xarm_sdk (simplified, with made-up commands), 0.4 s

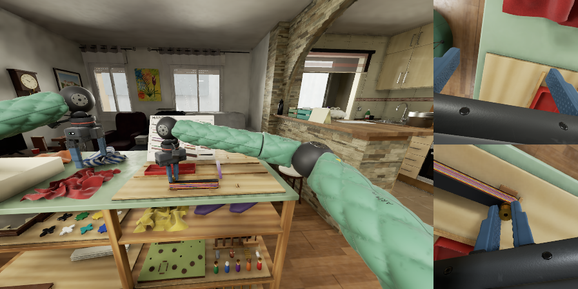R 659 269 65, 0 0 -100, -76 65 0, 15. L 590 545 165, 0 0 -100, 98 21 0, 110. Camera 153 19 372, 95 13 -29, 13 -99 0
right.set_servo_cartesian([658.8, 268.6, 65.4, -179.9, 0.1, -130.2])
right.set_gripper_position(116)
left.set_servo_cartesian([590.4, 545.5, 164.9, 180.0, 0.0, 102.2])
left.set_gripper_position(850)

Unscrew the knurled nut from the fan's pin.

right.set_servo_cartesian([659.2, 268.3, 65.4, -179.9, 0.0, -114.8])
right.set_gripper_position(193)
